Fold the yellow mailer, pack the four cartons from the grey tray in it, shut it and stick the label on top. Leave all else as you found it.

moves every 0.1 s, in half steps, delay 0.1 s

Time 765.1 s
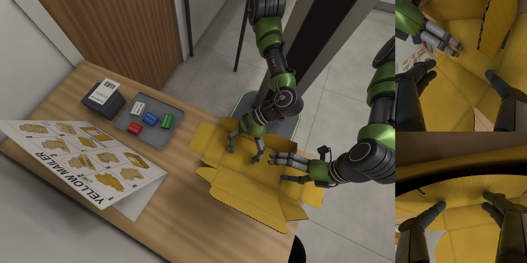C566 R533663299478578441589491455067t500463644i512548647m488547647e553602408 L561651281426563523553576462092t500555645i512446646m488446646e637600348

L575506422490500499500
L552506409
L520506404491508500500
L486508414480524504500
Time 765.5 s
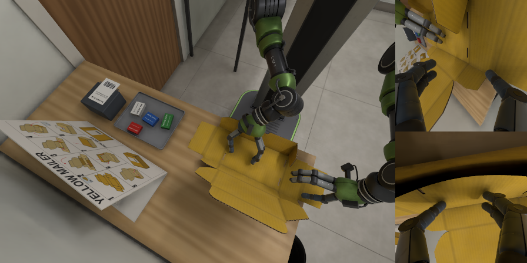C566 R533663299478578441589491455067t500463644i512547647m488547647e552602408 L574652266426564520552574457092t500555646i512446646m488446646e639600344

L464512444473530506500
L455516484480524504500
L455518518491514500500
L456518536497506499500
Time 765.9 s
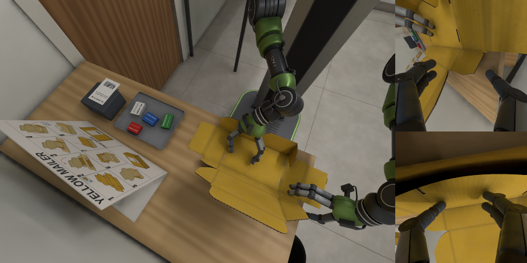C566 R533663299478578441589491455067t500463644i512547646m488547647e552602408 L569654258427564523542569441092t500555646i512446646m488446646e635596334

L472504548501500502500
L495482558501494506500
L508466571502494508500
L502456581502500508500
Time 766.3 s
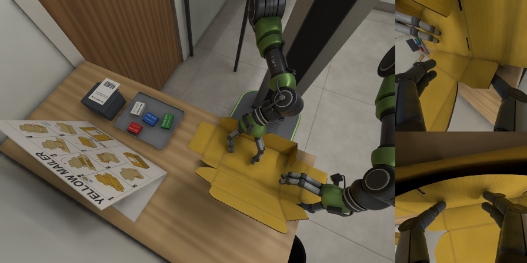C566 R533663299478578441589491455067t500463644i512548646m488547647e553602408 L566653266426563523541569441092t500556645i512446646m488446646e636598340

L479464582504508507500
L451478577504514507500t500499500
L430498559503516505500t500498500
L421518539504518503500
